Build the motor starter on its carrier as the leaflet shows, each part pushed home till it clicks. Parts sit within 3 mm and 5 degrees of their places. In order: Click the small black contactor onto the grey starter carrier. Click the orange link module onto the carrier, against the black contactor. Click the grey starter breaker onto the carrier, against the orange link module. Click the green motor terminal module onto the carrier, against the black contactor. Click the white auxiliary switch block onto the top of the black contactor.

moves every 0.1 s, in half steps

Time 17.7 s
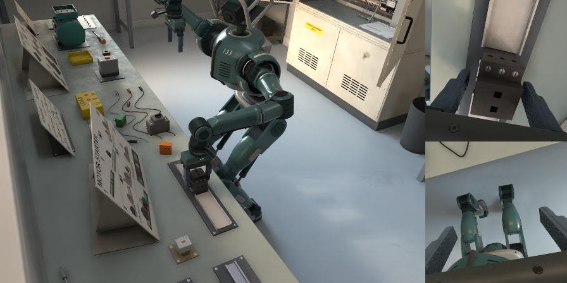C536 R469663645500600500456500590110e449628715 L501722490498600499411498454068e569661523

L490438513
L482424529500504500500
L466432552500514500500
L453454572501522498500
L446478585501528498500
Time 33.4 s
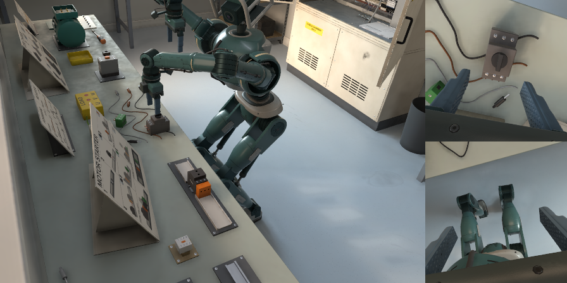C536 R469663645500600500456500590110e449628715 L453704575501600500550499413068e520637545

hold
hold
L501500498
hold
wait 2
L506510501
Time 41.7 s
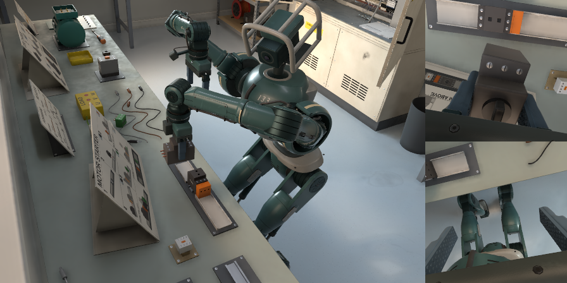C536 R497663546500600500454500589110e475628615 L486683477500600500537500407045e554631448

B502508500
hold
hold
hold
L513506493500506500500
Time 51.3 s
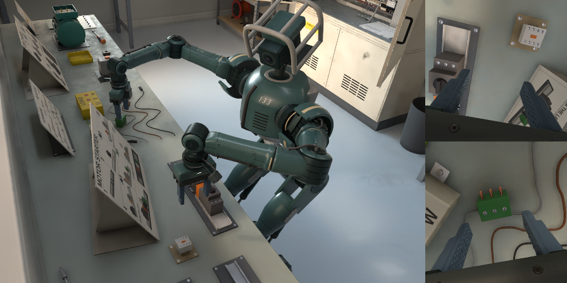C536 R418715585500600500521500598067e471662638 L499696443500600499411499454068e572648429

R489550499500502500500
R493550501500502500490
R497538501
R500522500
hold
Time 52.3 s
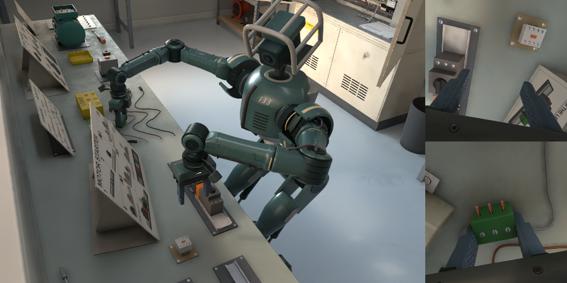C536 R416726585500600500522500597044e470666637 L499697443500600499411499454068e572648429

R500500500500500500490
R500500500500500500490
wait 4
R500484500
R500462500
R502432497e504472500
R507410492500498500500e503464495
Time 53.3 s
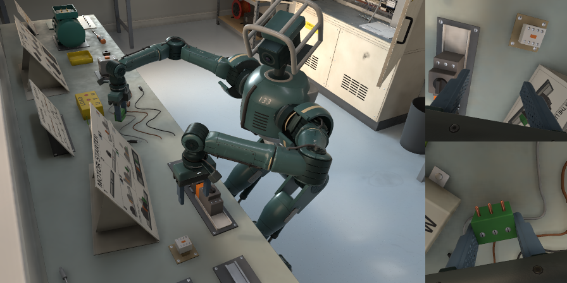C536 R417715585500600500522500598044e470663637 L499696444500600499411499454068e572648429

R523406476500490500500e502466492
R539418458500478500500e500472488
R555446441502458501500e497478485
R569474429501440498500e496482482
R575492423501432498500
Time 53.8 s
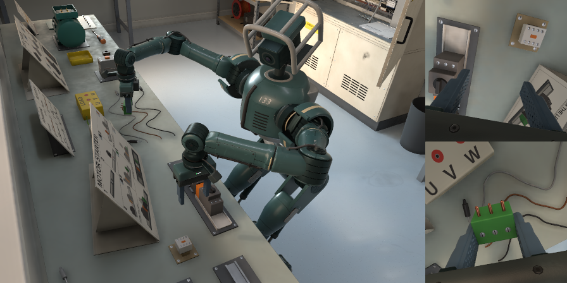C536 R431700570500600500485500599044e470655634 L499697443500600499411500454068e572648429

R575498423500430500500
R577500424499430497500
R577502424499430497500
R575502423498430499500e488488452
R575500423498430499500
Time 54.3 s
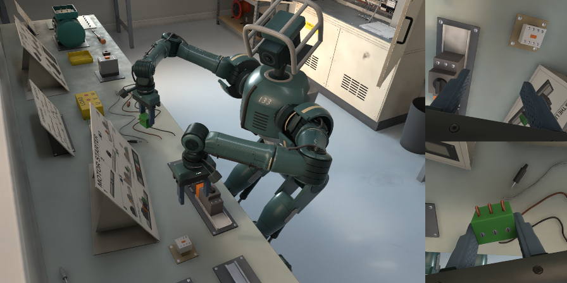C536 R452700548500600500426500567044e466653623 L499697444500600499411500454068e572648429

R577498424501432498500
R575500423501432498500
R575500423500430500500e493492425
R574500424498430499500e499490424
R574500424498430499500e502494419
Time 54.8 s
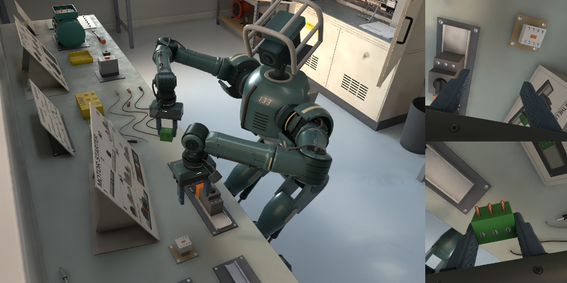C536 R472700527500600500400500507044e464651603 L499697443500600499411499454068e572648429

R575502423500430500500e505496416
R575506423500434500500
R570518427498440499500
R553546445498458499500
R536570465500480500500
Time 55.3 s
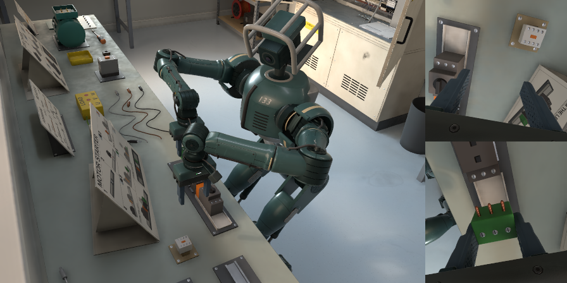C536 R490707508500600500410500456044e466653580 L499697443500600499411499454068e572648429

R519564483500492500500
R507544495498498499500
R500522500e498504503
R499506502
hold
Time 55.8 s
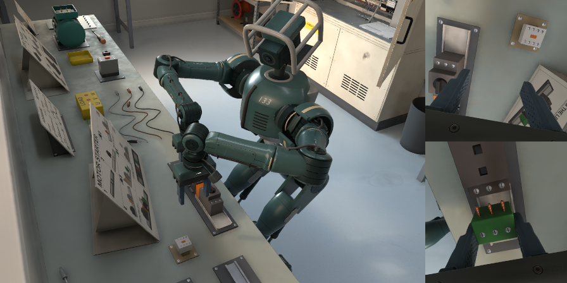C536 R491716507500600500411500454044e466658577 L499697443500600499411499454068e572648429

R500500500
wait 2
R498512499
R497526498
R497528496
R500524496
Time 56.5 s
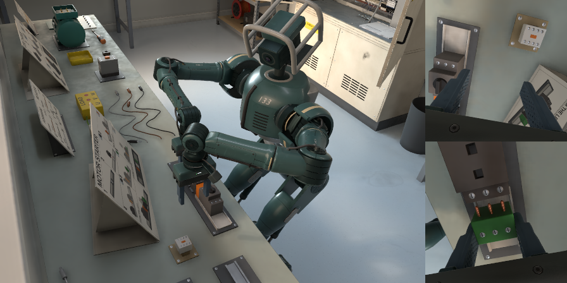C536 R491720506500600500411500455044e466660577 L499697443500600499411499454068e572648429

R504518493
R506512490
R507506488
R507500488
R508500486
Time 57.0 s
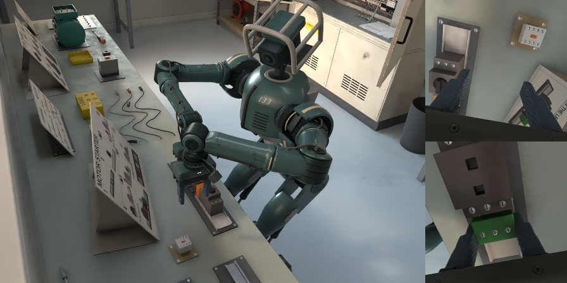C536 R492723504500600500411500455044e467662574 L499696444500600499411499454068e572648429

R511500481
R512500479497500498500
R514502476
R516502472495500497500
R516500472495500497500
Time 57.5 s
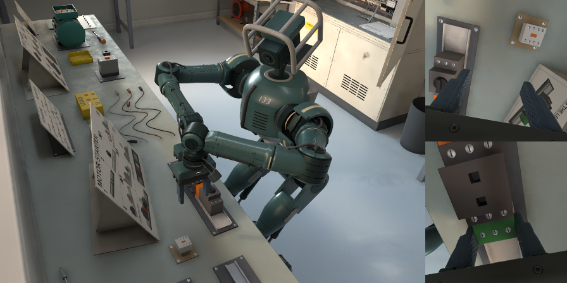C536 R493723502500600500411500455044e467662572 L499696444500600499411499454068e572648429

hold
R516500472
hold
hold
R507500488497500498500
R500500500500500500500
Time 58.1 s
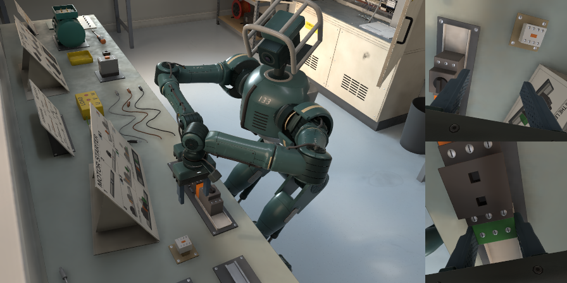C536 R493723502500600500411500455044e467662572 L499696444500600499411499454068e572648429

R500498504
hold
hold
R500498500502500501524
hold
hold
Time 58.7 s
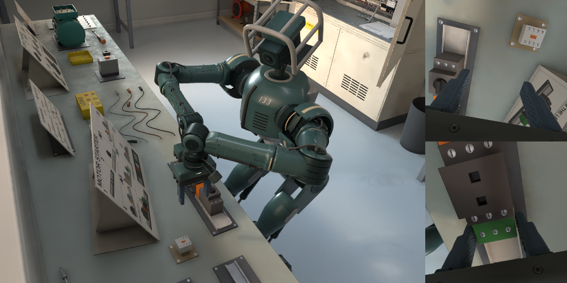C536 R493722502500600500411500455050e467662572 L499696443500600499411499454068e572648428

R499500502
hold
hold
hold
hold
R500486500 L495504488500500500495
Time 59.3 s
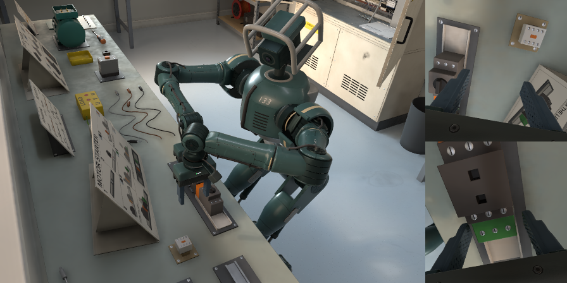C536 R493722503500600501411500455068e467662572 L499697443500600499411499454066e572648429

R500466500e503478504 L486508472
R498440508e502464513 L474518451
R494420519e500456525 L467530436500502500500
R489418540 L467546436
R484430562 L473558446
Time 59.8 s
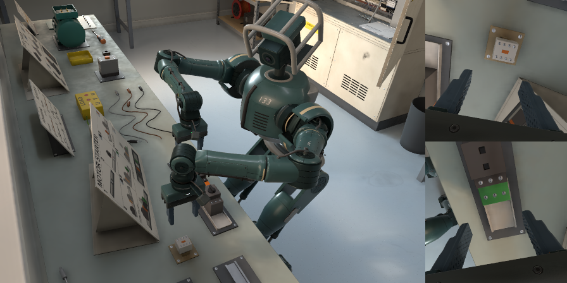C536 R491704509500600500411500455068e467653578 L491705429500600500411500455063e567652429

R480450582 L482552467
R476468592 L493536487
R477478595501500498500 L499518497e500500500
R478482589
R483488568e500500571
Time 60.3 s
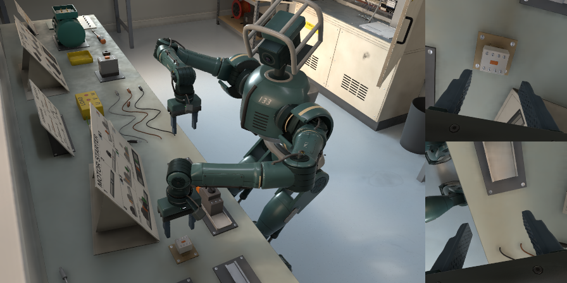C536 R485696533500600500411500455068e464651602 L490712426500600500411500455063e564655429

R488494542e503496545
R495498518
hold
hold
R500500500
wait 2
R499502502
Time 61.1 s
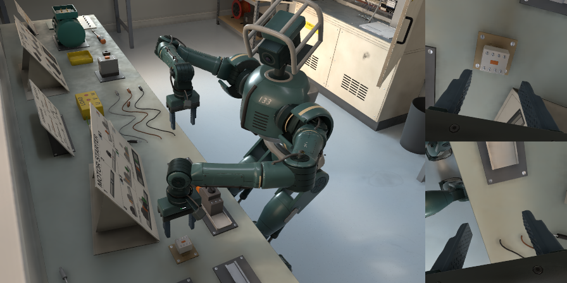C536 R484695537500600500411500455068e464651608 L490712426500600500411500455063e565655429

hold
hold
hold
L505510496
L511524492
L513544489
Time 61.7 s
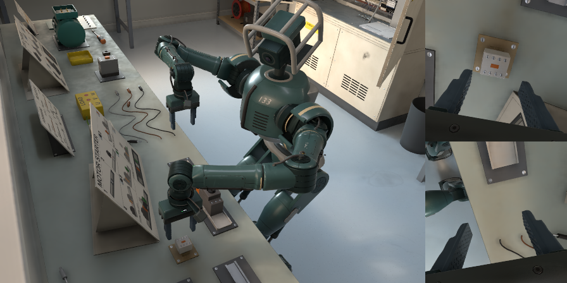C536 R484695537500600500411500455068e464651609 L491714425500600500411500455063e566656428

L512554491500498500490
L508546493
L504530497
L500514500
hold
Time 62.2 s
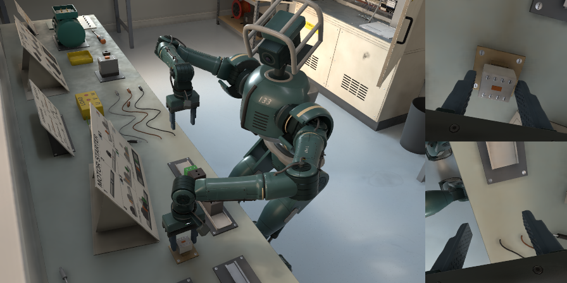C536 R484695537500600500411500455068e464651609 L493724424500600500411500454053e567660427

hold
L500500500500500500460
L500500500500500500460
L500500500500500500460
L500500500500500500460
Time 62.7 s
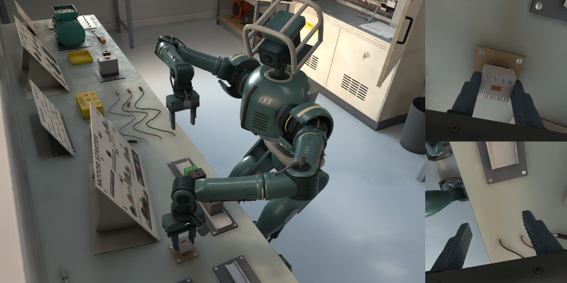C536 R484695537500600500411500455068e464651609 L493724424500600500411500454039e567660427

hold
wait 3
L500484500
L500462500
L501432503
L501410510
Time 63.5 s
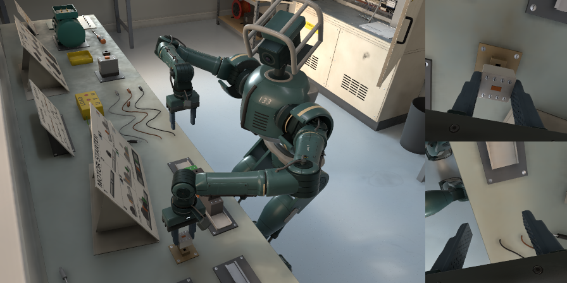C536 R484695537500600500411500455068e464651609 L493716424500600500411499454038e568657427

L503406531
L507418554e503458511
L509444578
L511470595
L514490604
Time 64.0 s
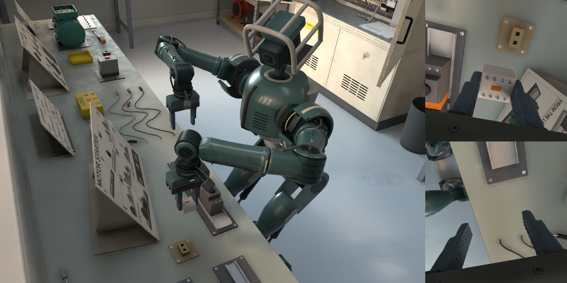C536 R484695537500600500411500455068e464651609 L495698441500600499411499454038e569648430

L513496605
L512500607
L512502607e478480515
L514500606e473476519
L514502606e470478522
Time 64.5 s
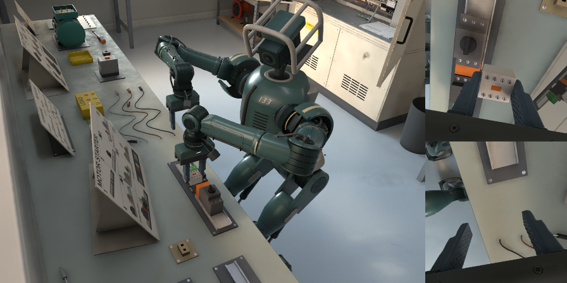C536 R484695537500600500411500455068e464651609 L499697470499600499411499454038e564643433

L513510601503502499500e463484525
L511518591
L507526561
L502530529
L501520507
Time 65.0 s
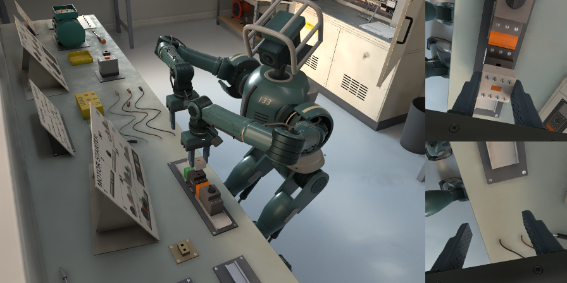C536 R484695537500600500411500455068e464651609 L501703490500600500411500455038e555642438

hold
hold
L497508498
L495518497498500499500
L497522498
